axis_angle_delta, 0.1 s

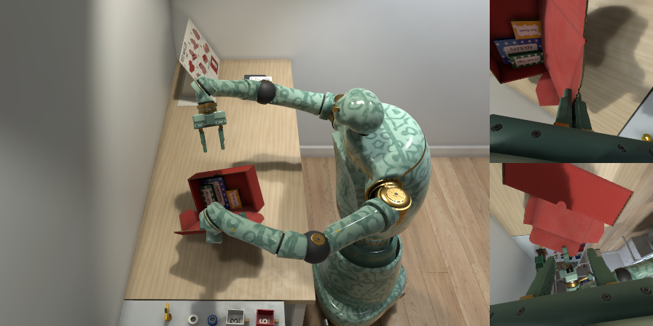R 628 -80 338, -5 67 -75, -100 -6 1, 50. L 664 166 203, 3 -47 -88, 15 88 -46, 2. Base. Camera 682 1051 1389, -10 -70 -71, -99 16 -2

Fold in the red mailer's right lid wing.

right position: 0.1 -0.6 0.6; rotation: -0.24 0.35 0.90 0.1
left position: 1.2 -1.2 1.4; rotation: 0.32 -0.42 -0.85 7.4; gripper: 0.0
